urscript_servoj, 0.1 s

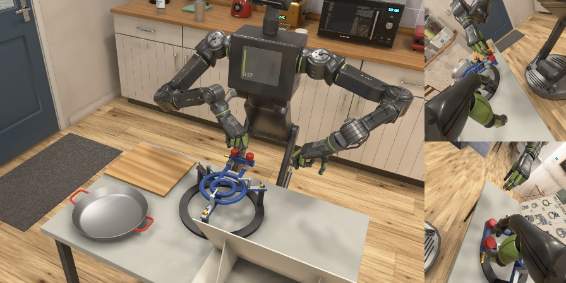R joints 47 27 -56 120 60 -79 0, 367 13 151, 1 0 -100, 27 96 0, 40, tips 15 19 124, 24 74 125, 7 74 125, -10 41 65, -22 39 58. L joints 65 72 -68 100 118 -75 -67, 396 299 173, -4 -1 -100, -1 100 -1, 66, tips 15 -6 124, 23 -87 125, 6 -87 125, -10 -40 66, -22 -39 60. Torso joints 417. Base. Camera 1490 394 967, -76 -33 -56, -41 91 3
servoj([0.8273, 0.4641, -0.9791, 2.0872, 1.0386, -1.3728, -0.0005]) # right
rq_move(149) # right
set_thumb([0.015, 0.019, 0.124]) # right
set_index([0.024, 0.074, 0.125]) # right
set_middle([0.007, 0.074, 0.125]) # right
set_ring([-0.010, 0.041, 0.065]) # right
set_little([-0.022, 0.039, 0.058]) # right
servoj([1.1325, 1.2638, -1.1880, 1.7446, 2.0532, -1.3160, -1.1779]) # left
rq_move(79) # left
set_thumb([0.015, -0.006, 0.124]) # left
set_index([0.023, -0.087, 0.125]) # left
set_middle([0.006, -0.087, 0.125]) # left
set_ring([-0.010, -0.040, 0.066]) # left
set_little([-0.022, -0.039, 0.060]) # left
set_torso([0.417])
set_base([0.000, 0.000, 0.0000])

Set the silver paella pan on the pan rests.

servoj([0.9050, 0.4431, -0.9387, 2.1129, 1.1085, -1.4502, 0.0535]) # right
set_thumb([0.015, 0.018, 0.124]) # right
set_index([0.024, 0.075, 0.125]) # right
set_ring([-0.010, 0.040, 0.066]) # right
set_little([-0.021, 0.040, 0.059]) # right
servoj([1.1695, 1.2657, -1.1610, 1.7521, 2.0663, -1.3634, -1.1394]) # left
set_index([0.024, -0.088, 0.126]) # left
set_middle([0.006, -0.088, 0.125]) # left
set_ring([-0.010, -0.040, 0.065]) # left
set_little([-0.021, -0.039, 0.059]) # left
set_base([0.000, 0.000, -0.0001])
